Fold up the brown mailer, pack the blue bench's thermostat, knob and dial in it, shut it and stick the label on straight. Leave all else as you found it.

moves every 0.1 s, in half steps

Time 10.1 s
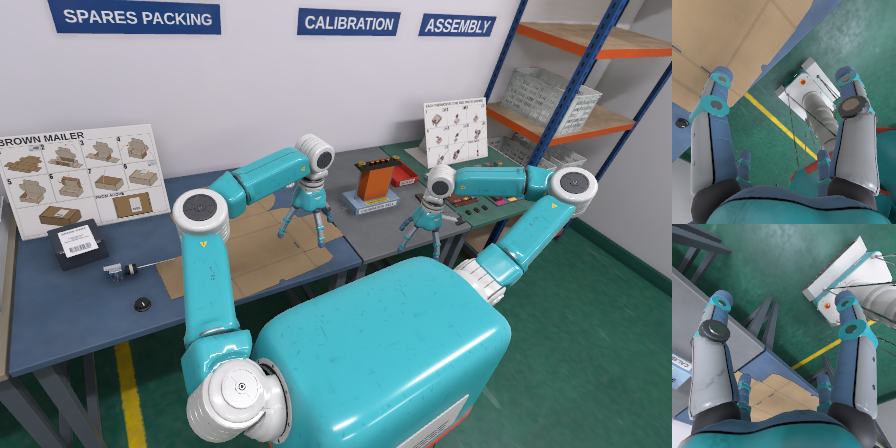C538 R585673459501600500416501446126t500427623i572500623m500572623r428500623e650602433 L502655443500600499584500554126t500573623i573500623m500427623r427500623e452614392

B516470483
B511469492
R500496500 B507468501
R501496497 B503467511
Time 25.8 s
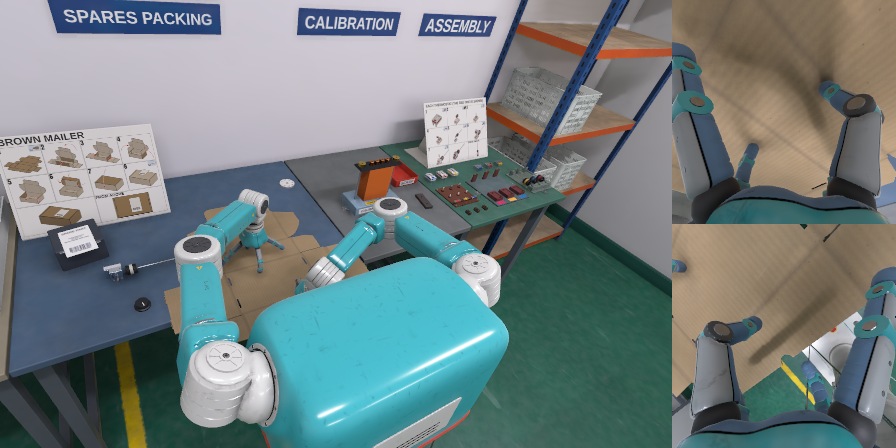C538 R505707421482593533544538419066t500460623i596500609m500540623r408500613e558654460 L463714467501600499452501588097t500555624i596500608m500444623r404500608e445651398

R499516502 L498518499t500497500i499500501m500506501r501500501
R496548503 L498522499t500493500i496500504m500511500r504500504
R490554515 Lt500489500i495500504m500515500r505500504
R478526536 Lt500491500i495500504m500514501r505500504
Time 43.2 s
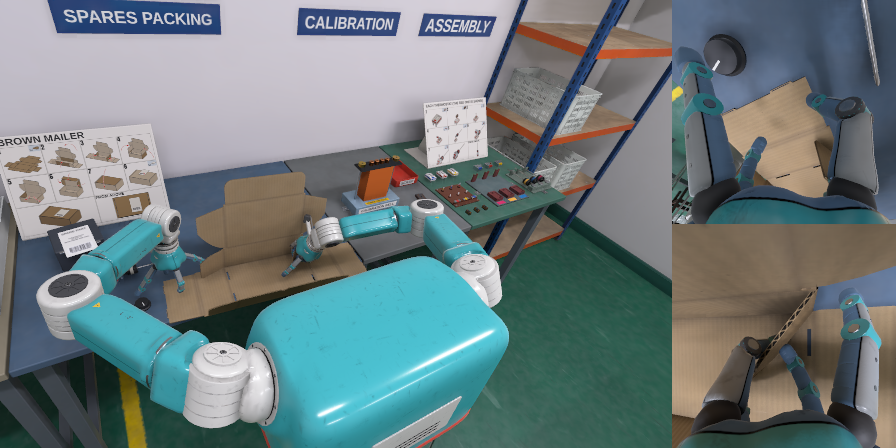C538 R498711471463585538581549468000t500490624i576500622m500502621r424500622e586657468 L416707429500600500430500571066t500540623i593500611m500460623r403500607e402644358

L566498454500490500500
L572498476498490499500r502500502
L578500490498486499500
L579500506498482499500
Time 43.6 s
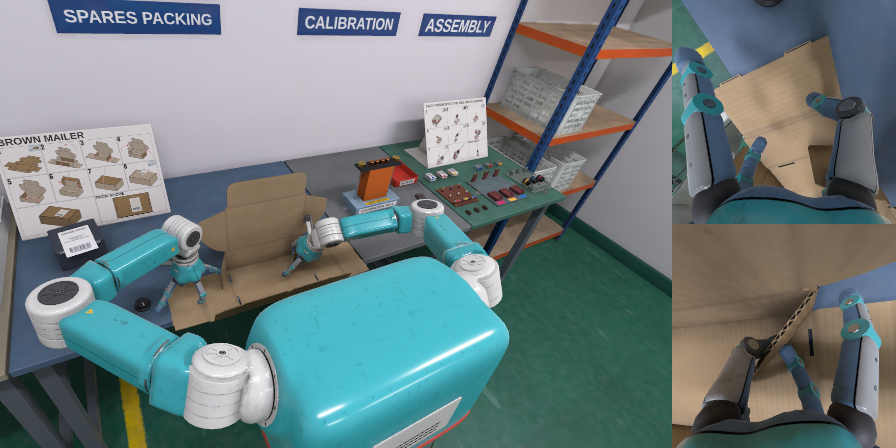C538 R498711471464585538581549469000t500491624i576500622m500502621r424500622e587657468 L430707422500600500422500563066t500540623i593500611m500460623r409500613e401645356

L575498521500482500500e521502545
L566498534500482500500r495500496
L554498543501486498500r489500492
L539498549501492498500r482500488
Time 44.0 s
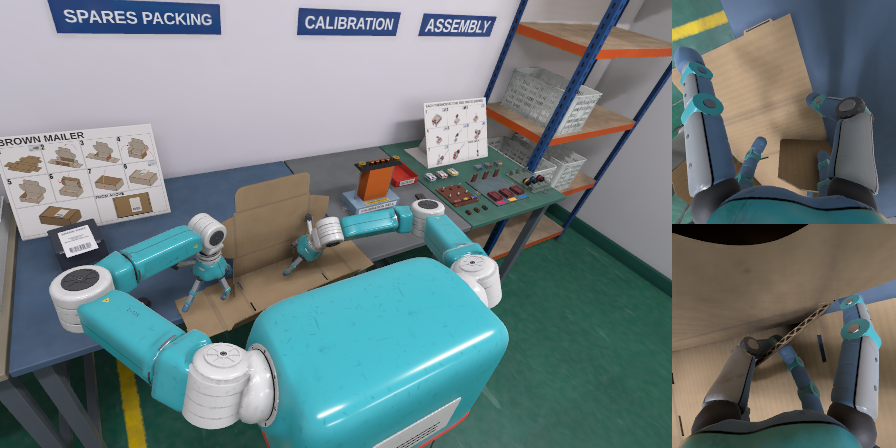C538 R499711472464585539581549467000t500490624i576500622m500502621r424500622e587657468 L442707427499600500413499549066t500540623i593500611m500460623r429500624e405646365

L528498549499498497500r474500484
L521496545501500498500r468500480
R493520487500496500500 L517496539r463500476
R491522488507494504500 Lr462500472
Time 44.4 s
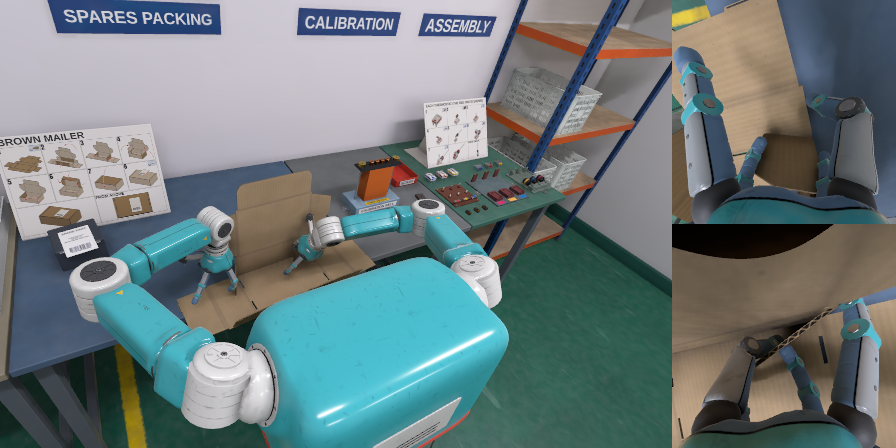C538 R500710472465585540580549466000t500491624i576500622m500502621r424500622e587657468 L444708434499600500411499545066t500540623i593500611m500461623r417500619e409646371

R491526488514494508500 L511492508r475500476
R491526488513494505500 L504484472501510498500r481500478
L489474441501516498500r482500479
L455468437500522500500r484500479
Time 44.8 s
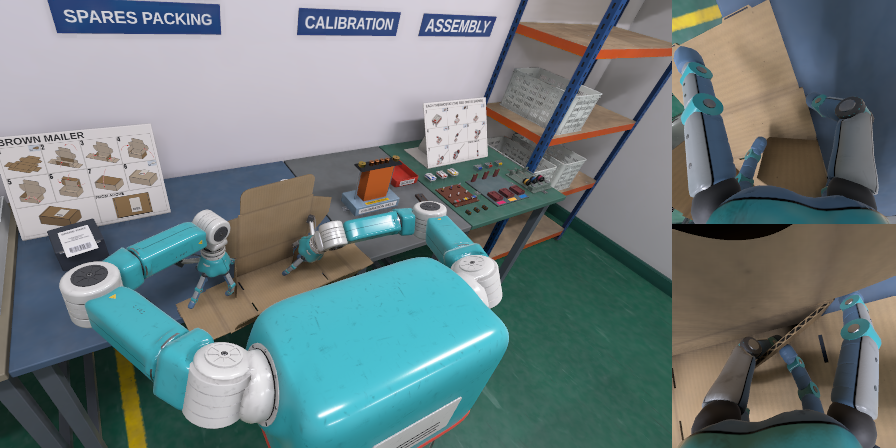C538 R498710471459581541578555470000t500491624i576500622m500502621r423500621e589659468 L443706427500600500413500549066t500540623i593500611m500460623r399500604e406646366

L428466445502524501500r487500482
L426480439503524499500r490500485
L433502427500524500500r499500499
R504520502499500493500 L440512422498524499500r505500506
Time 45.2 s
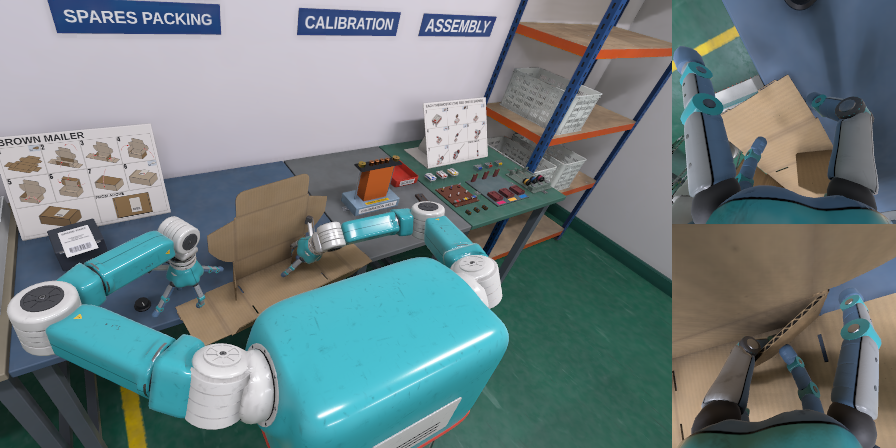C538 R498711471460582542579554470000t500490624i576500622m500502621r422500621e588659468 L428703413500600501423499563066t500540623i593500611m500460623r396500600e398641348

R504518500490500490500 L446512423498524499500r507500507
R504518500493500492500 L460510419499524502500r507500507
L478508420499524502500r505500505
L489504449500514500500
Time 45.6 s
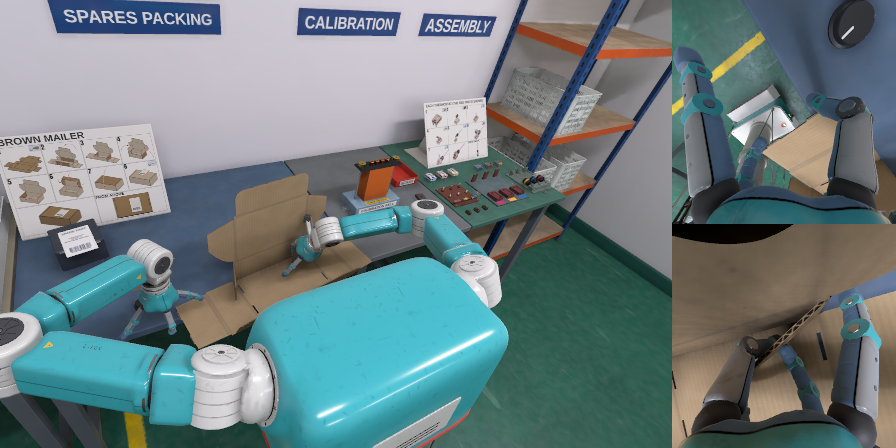C538 R498711471464585537581549468000t500490624i576500622m500501620r424500622e587658468 L419705395500600500436500576066t500540623i593500611m500460623r403500607e395637329

hold
R503518499 L500500500
hold
L503500495
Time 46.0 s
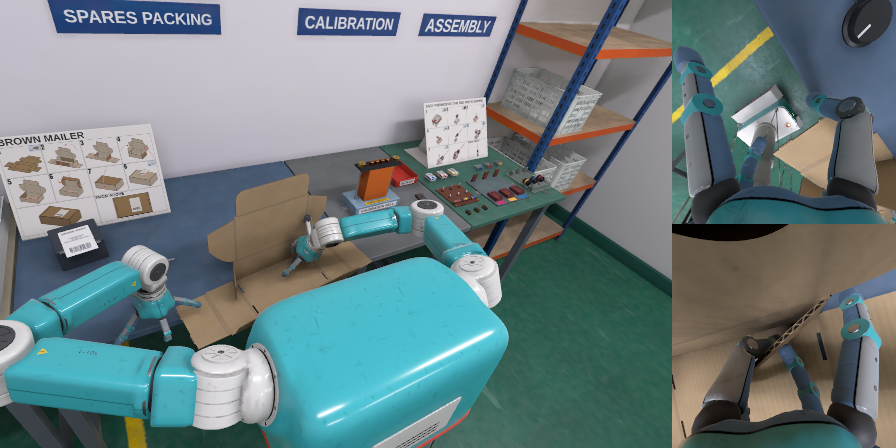C538 R498711471464585538581549468000t500490624i576500622m500501620r424500622e587658468 L419706393500600501437500577066t500540623i593500611m500460623r403500608e394637326

L521502466
L540510435
L547524435
L551536457e499508493
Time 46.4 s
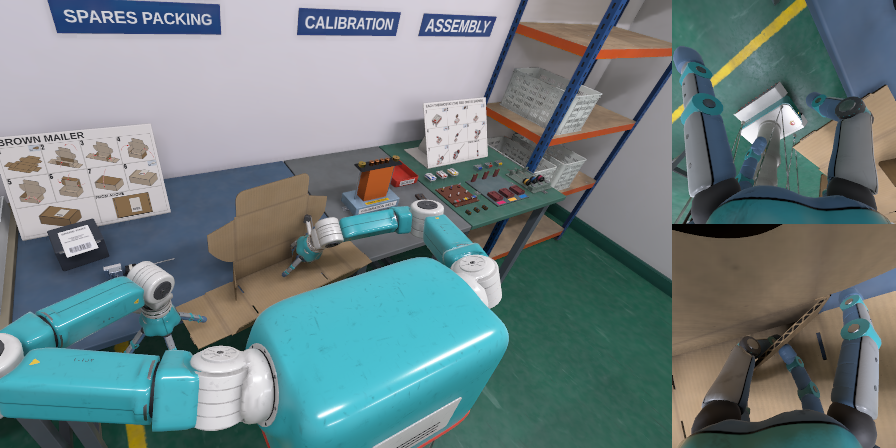C538 R498711471464585538581549468000t500490624i576500622m500501620r424500622e587658468 L426709382500600501437499577066t500540623i593500611m500460623r404500608e395636320

L564528496
L570512527
L535496533
L489484528
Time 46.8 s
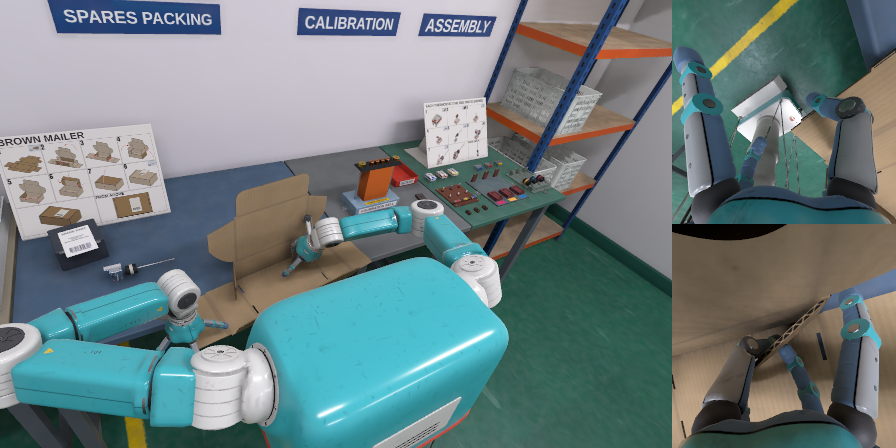C538 R498711471463585538581549468000t500490624i576500622m500501620r424500622e587658468 L437712385500600500437500577066t500540623i593500611m500460623r404500608e394641329

L468478533
L468474542500502500500
L473472563498508504500
L480476578496512507500
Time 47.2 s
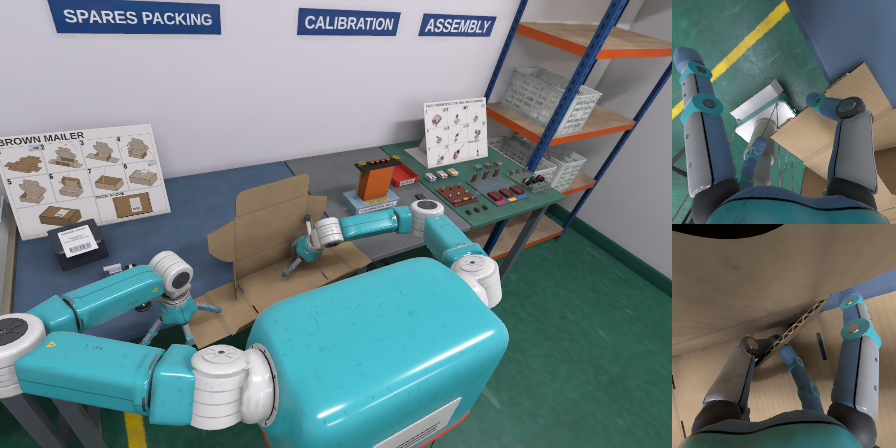C538 R498711471464585538581549468000t500490624i576500622m500501620r424500622e587658468 L431707394499600500439500579066t500540623i593500611m500460623r404500608e395640334

L499480581495514509500
L516486575494518511500
L530490566492520511500
L538492560491522513500e534502589
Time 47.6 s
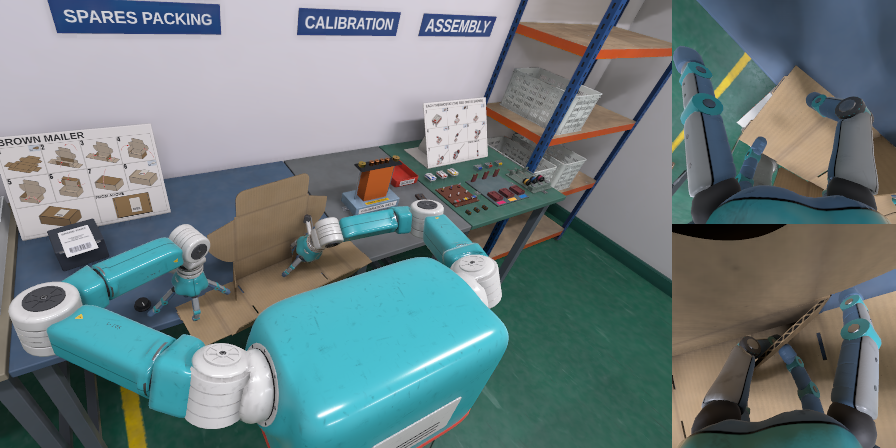C538 R498711471464585538581549468000t500490624i576500622m500501620r424500622e587658468 L433704411491600495450500586066t500540623i593500611m500460623r404500608e399642353

L547498551492524510500e537502582
L553504540494526506500e534502567
L553510529495528502500e530506553
L549514518496530500500e525512538
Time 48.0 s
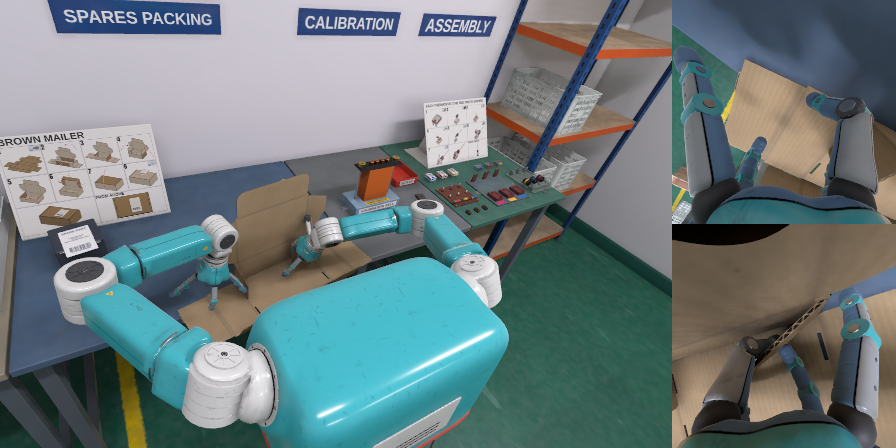C538 R498711471464585538581549468000t500490624i576500622m500501620r424500622e587657468 L443705420485599492468503595066t500540623i593500611m500460623r411500614e407642368

L545518509496528498500
R502518496498500499500 L540522501497522496500
L530520496499512497500r488500490
L520514493r486500489
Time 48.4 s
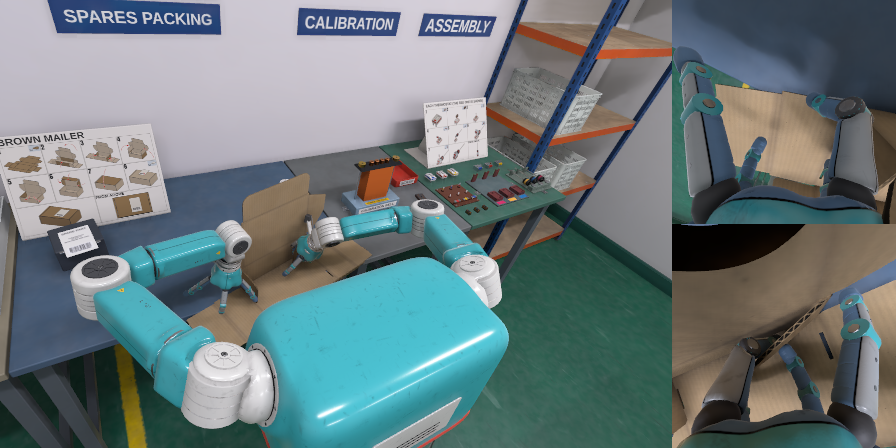C538 R498711471464585538581549468000t500490624i576500622m500501620r424500622e587657468 L450709420485599493484505599066t500540623i593500611m500460623r411500614e409645371

Lr489500490
L498496504r492500492
L468478517500500500500r499500499
L436462526502500496500r499500500
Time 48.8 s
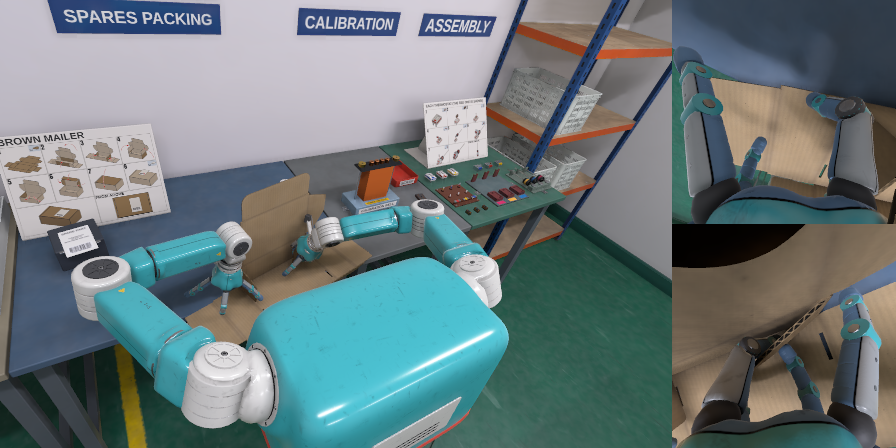C538 R498711471464585538581549468000t500490624i576500622m500501620r424500622e587657468 L449708421486599493484505599066t500540623i593500611m500460623r402500606e409645371

L415464510505500491500
L410480485505500487500r501500501
L425492466507506483500r503500503
L451498457508518481500
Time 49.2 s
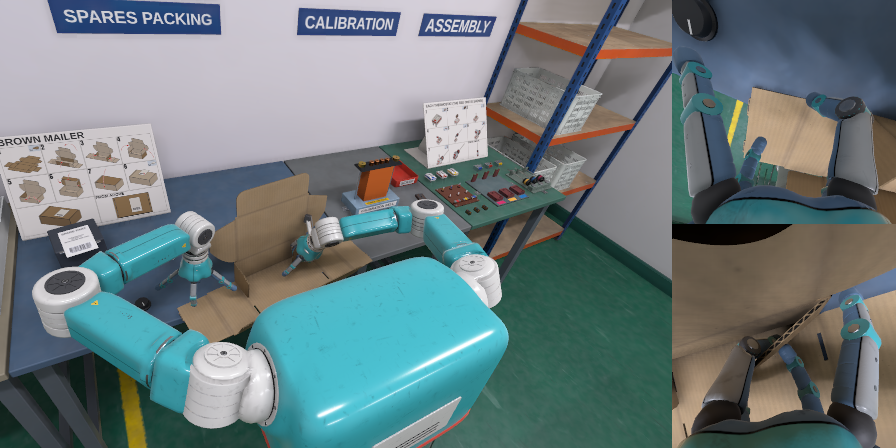C538 R498711471464585538581549468000t500490624i576500622m500501620r424500622e587657468 L431704419495600498486502599066t500540623i594500611m500460623r403500608e401642357

L487502452506534485500
L515504451504548489500
L526506453505556491500
L526508453505556491500
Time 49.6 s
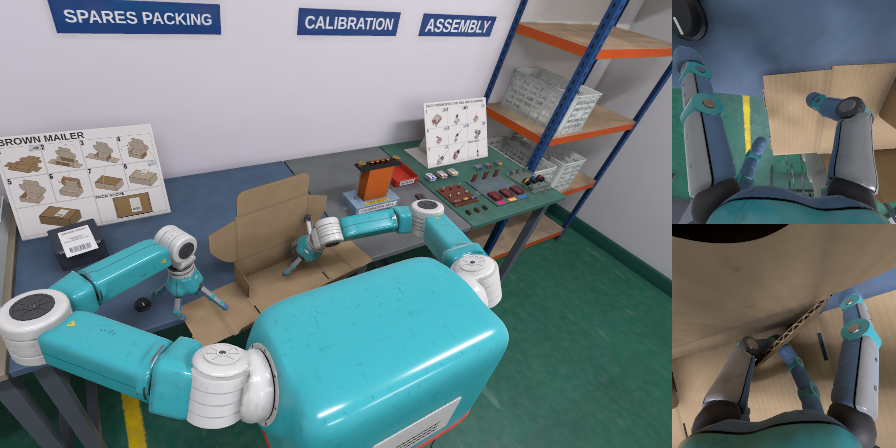C538 R498711471464585538581549468000t500490624i576500622m500501620r424500622e587657468 L432705409505600502520497598066t500540623i594500611m500460623r404500609e397641344

L526508453503556490500
L528508454503556490500
L528508454503556490500
L526508453503556490500
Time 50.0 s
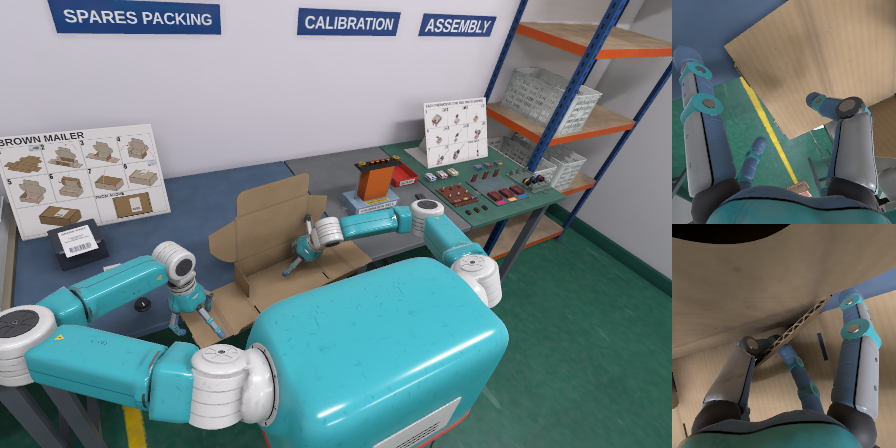C538 R498711471464585538581549468000t500490624i576500622m500501620r424500622e587657468 L438707399513599501558492581066t500540623i594500611m500460623r404500609e395642336

L526508453503558490500
L525506454503558490500
L527508455503556490500e499498481
L527508455503556490500e497494480
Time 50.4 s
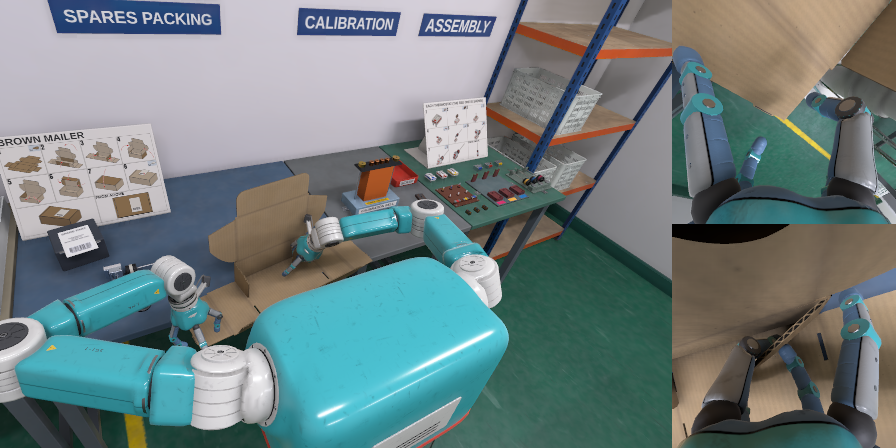C538 R498711471464585538581549468000t500490624i576500622m500501620r424500622e587657468 L444709388520598496586484549066t500540623i594500611m500460623r404500609e395642331

L525508454503554490500
L523506458502550492500
L516502475503532495500
L506500489501512498500
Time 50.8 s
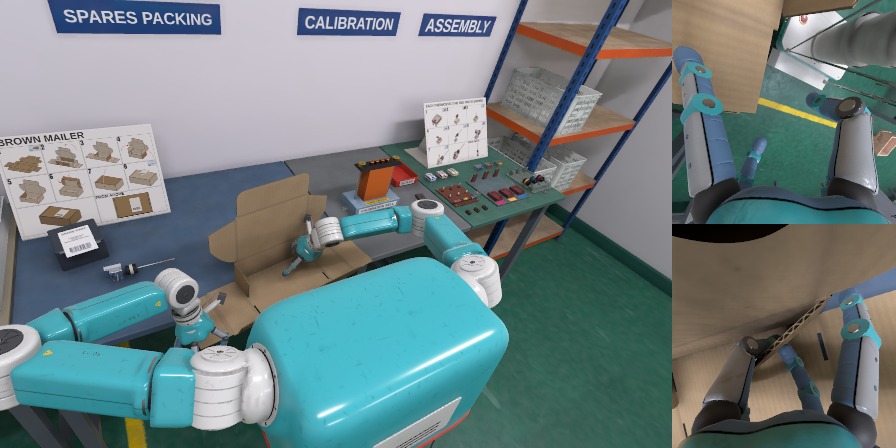C538 R498711471464585538581549468000t500490624i576500622m500501620r424500622e587657468 L449710380524597491596478516066t500540623i594500611m500460623r404500609e394642328

hold
hold
hold
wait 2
L499500502
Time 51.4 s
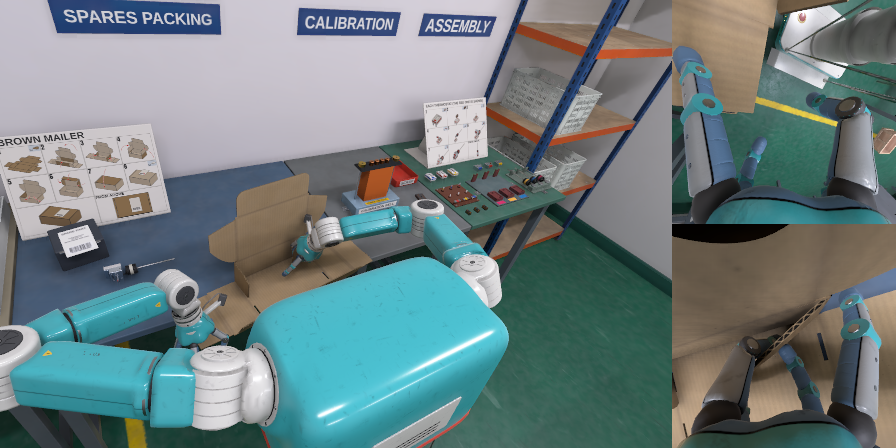C538 R498711471464585538581549468000t500490624i576500622m500501620r424500622e587657468 L449710379524597491596478515066t500540623i594500611m500460623r404500609e394642328

hold
L499500502
hold
L500498500
L500498500500498500500
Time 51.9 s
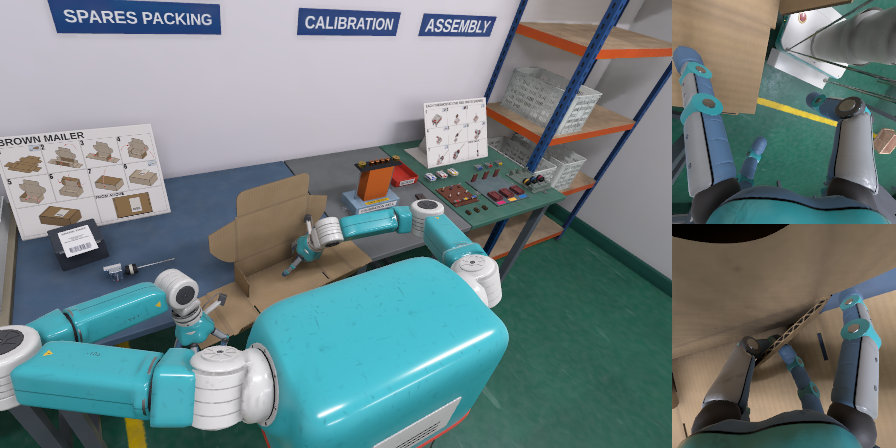C538 R498711471464585538581549468000t500490624i576500622m500501620r424500622e587657468 L449710380524597491596478516066t500540623i594500611m500460623r404500609e394642328

L502504505502484508500
L502512508504470518500
L503514511505464523500
L503514511505462523500
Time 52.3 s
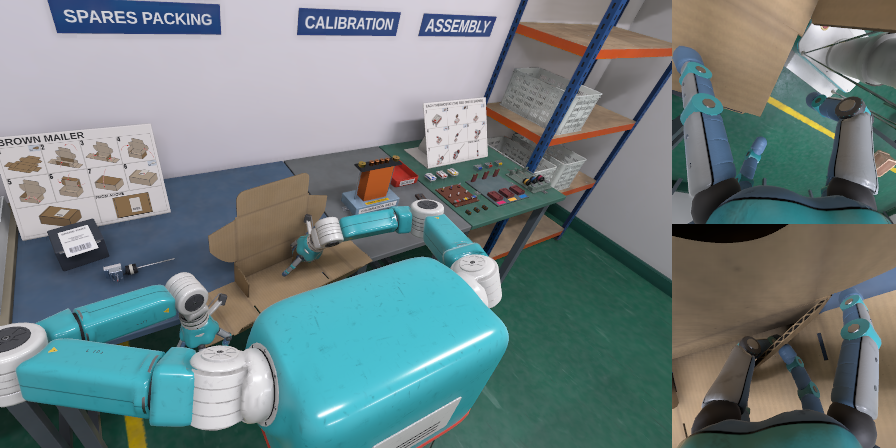C538 R498711471464585538581549468000t500490624i576500622m500501620r424500622e587657468 L449713382511599498593490536066t500540623i594500611m500460623r404500609e395644331

L505514512505462523500
L502514513505464521500
R501510498 L492510519502478513500
R499504502 L480506523
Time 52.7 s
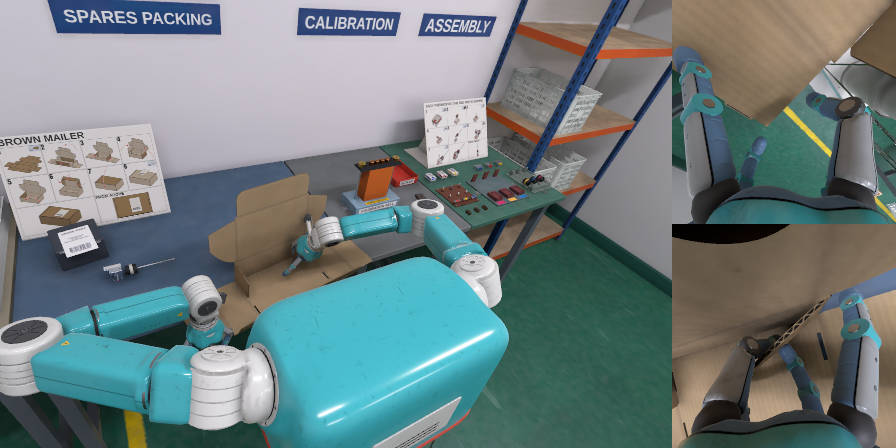C538 R498711471464586537582548468000t500490624i576500622m500502620r424500622e587657468 L448716385499600501584500554066t500540623i594500611m500460623r404500609e396649337

R497504505500506500500 L466502529500506500500
R495504509500514500500 L454498534500514500500
R493504508500516500500 L450498537502516501500
R493506508500516500500t500530478m500469469 L451498539500516500500
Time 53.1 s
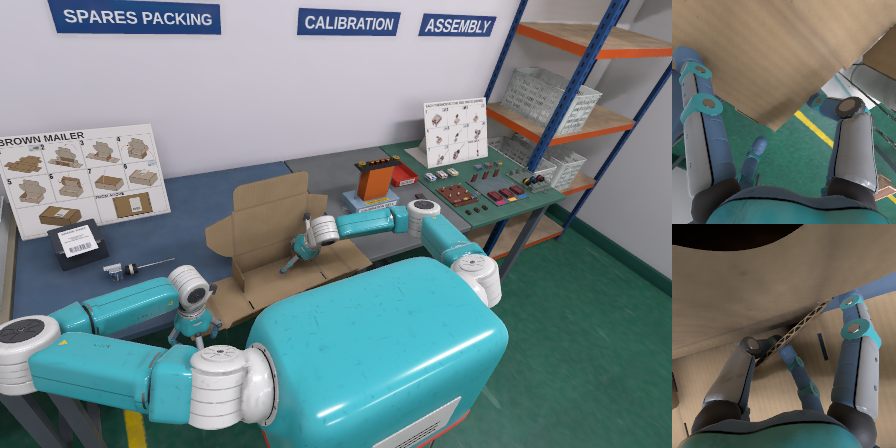C538 R497711473468586540578548460000t500490624i576500622m500502621r424500622e584658468 L438717393499600501589500546066t500540623i594500611m500460623r404500609e395647336

R493506508500516500500 L451496539500516500500
R493506505500514500500 L457496538500514500500
R496510503500510500500 L474498522
R499514502 L493498505500498500500
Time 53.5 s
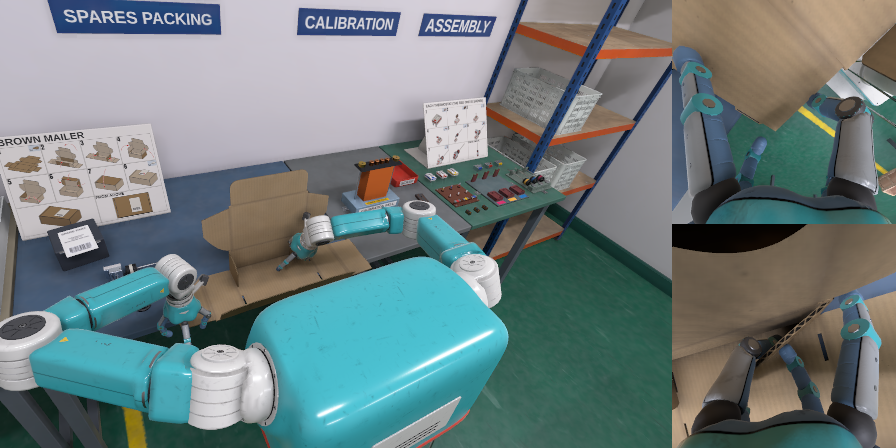C538 R496711474472586543575548454000t500491624i576500622m500502621r424500622e581658467 L431717399500600501592500539066t500540623i594500611m500460623r404500609e396646338

L504490493502470501500e499490497
L509482484500442500500
L511478481501432498500
L511480479501430498500
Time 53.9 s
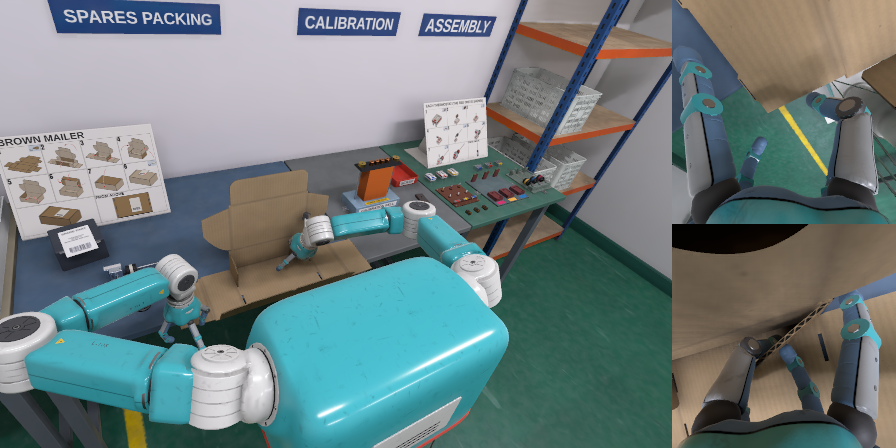C538 R496711474472586543574548454000t500490624i576500622m500502620r424500622e581658467 L433713396499600501568499573066t500540623i594500611m500460623r404500609e395644336

L516484479501430498500
L519488478498430499500
L520494477498428499500
L521498477501428498500
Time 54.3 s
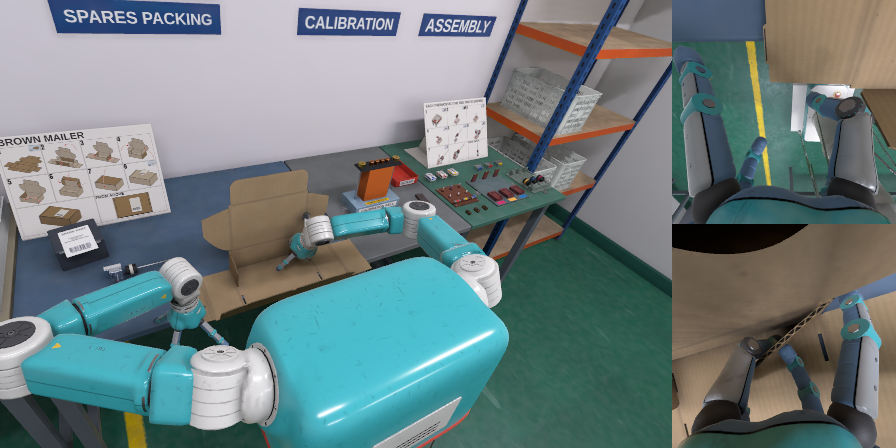C538 R496711474472586543574548454000t500490624i576500622m500502620r424500622e581658467 L437711391499600501521500598066t500540623i594500611m500460623r404500609e395644334

L520500479501430498500
L520502479501430498500e500504496
L520504479499428497500e501504498
L519504481499428497500
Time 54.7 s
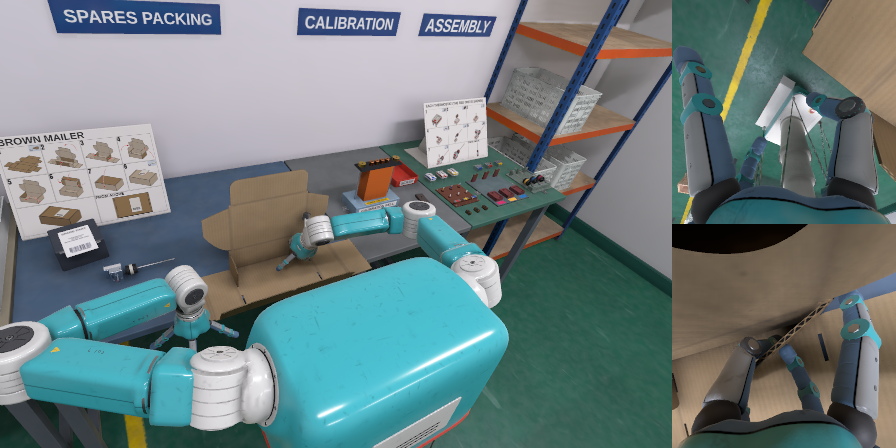C538 R496711474472586543574548454000t500490624i576500622m500502620r424500622e581659467 L441712386500600500468500595066t500540623i594500611m500460623r404500609e395646332

L518504487500430500500
L515502494500438500500
L508502498501460498500
L503500499500484500500
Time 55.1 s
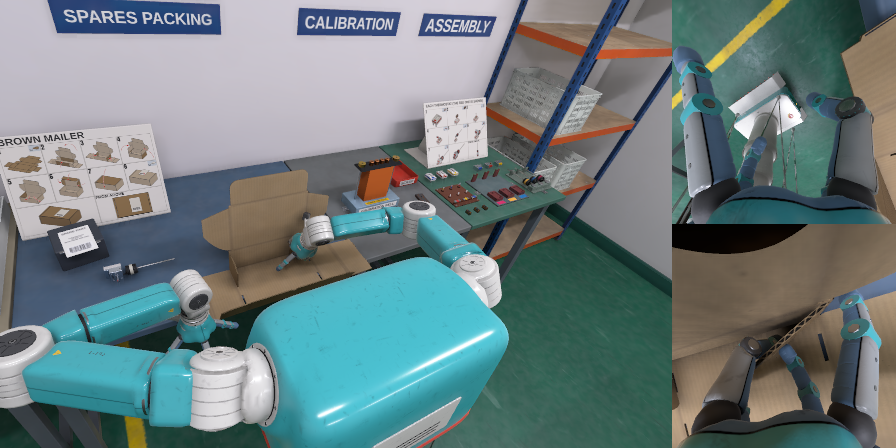C538 R496711474472586543574548454000t500490624i576500622m500502620r424500622e581659467 L444713385500600501435499576066t500540623i594500611m500460623r404500609e395648332

hold
L500498500498500499500
hold
L500498500500500500500
hold
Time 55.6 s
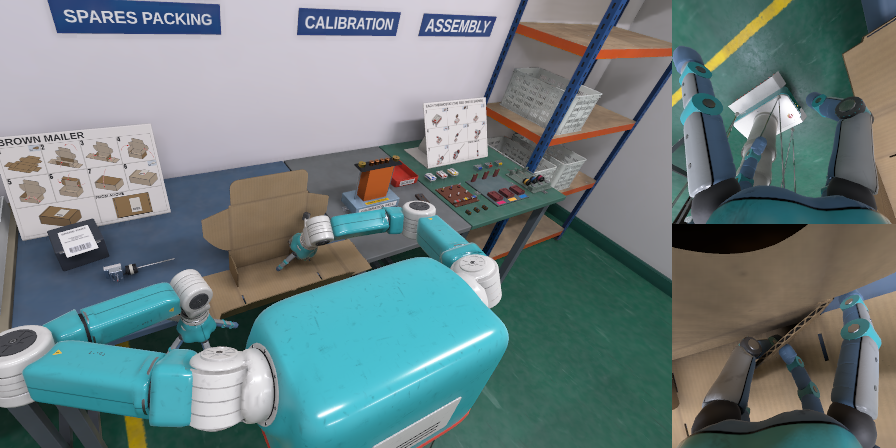C538 R496711474472586543574548454000t500490624i576500622m500502620r424500622e581659467 L444713385500600500435500576066t500540623i594500611m500460623r404500609e395648333

L497498501
R503516499 L486492508
R503518499 L474484515
L469476528
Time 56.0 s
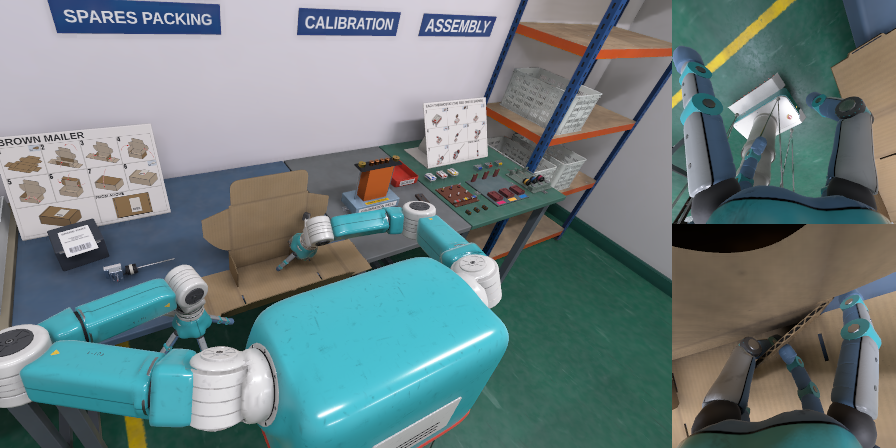C538 R496711474472586543574548454000t500490624i576500622m500501620r424500622e581659467 L440711387500600500435500576066t500540623i594500611m500460623r404500609e395647332

L468472542
L472474560498506504500
L478474577496512507500r501500501
L496478582495516509500
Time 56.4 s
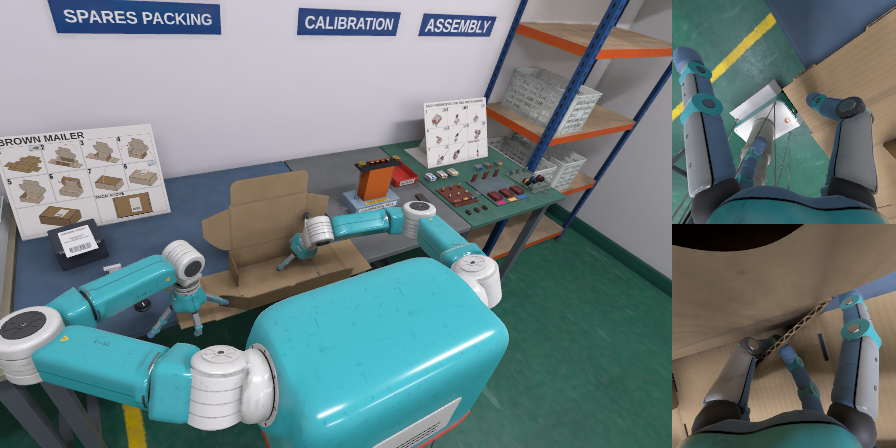C538 R496711474472585543574548454000t500490624i576500622m500501620r424500622e581659467 L435706401497600498440500580066t500540623i594500611m500460623r405500610e396646340

L514486578494518511500r501500500e526500594
L530490571492520511500r498500498
L539492562492520511500r496500496
L545498552492522510500r496500496
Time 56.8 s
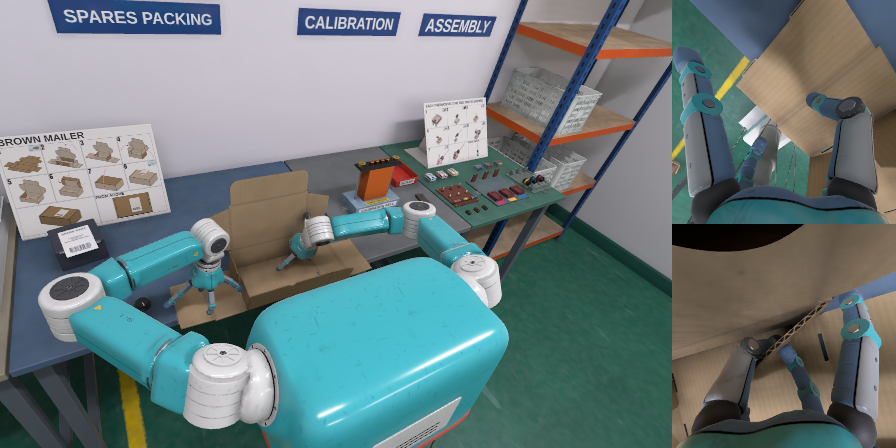C538 R496711474472585543574548454000t500490624i576500622m500501620r424500622e581659467 L440704415489599494451500587066t500540623i594500611m500460623r406500611e403646360

L549504540493526508500r497500497
L550510530494530503500
L547514519494530499500r498500499
L539516508496528498500r498500499
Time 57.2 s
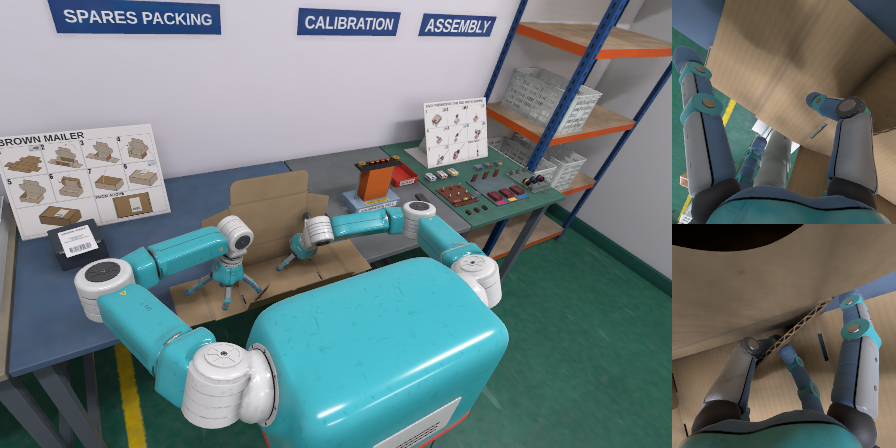C538 R496711474472585543574548454000t500490624i576500622m500501620r424500622e581659467 L451707422485598491473504596066t500540623i594500611m500460623r404500609e410648372

L532520499498522499500
L524518493498512499500r498500498
L516510491r497500497
Lr497500497
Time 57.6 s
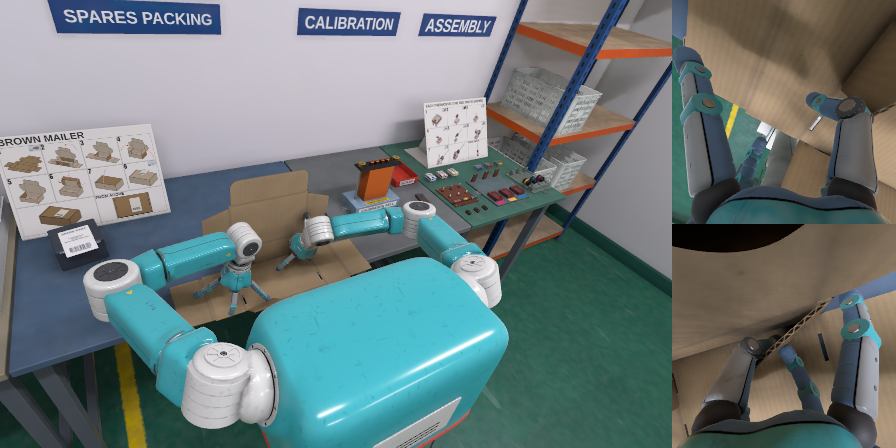C538 R496711474471585543574548454000t500490624i576500622m500501620r424500622e581659467 L456710420485599492481505598066t500540623i594500611m500460623r403500608e412650374

L495498502
L466480516501502498500r497500497
L434464525503500495500
R502518501 L416466509505500491500r502500501
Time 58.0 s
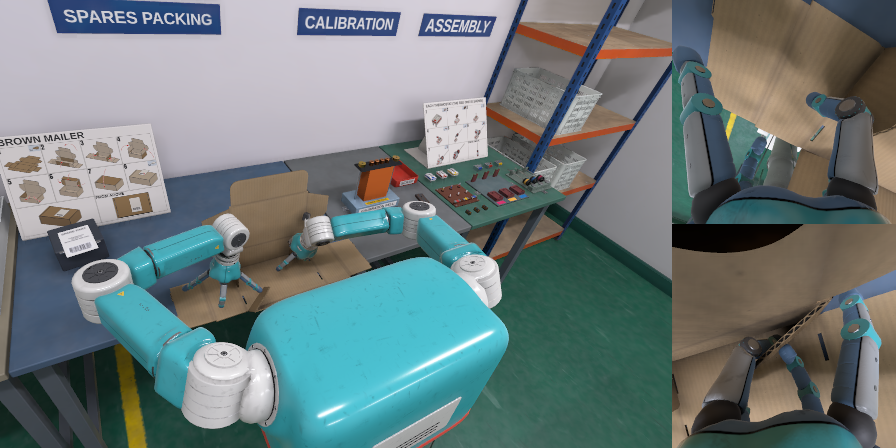C538 R496711474471585543574548454000t500490624i576500622m500501620r424500622e581659467 L446705424488599493481504598066t500540623i594500611m500460623r400500605e410648371

L411478483507502488500r503500503
L428490465509508484500
L453498456510518482500
R503518499 L487504452506534485500
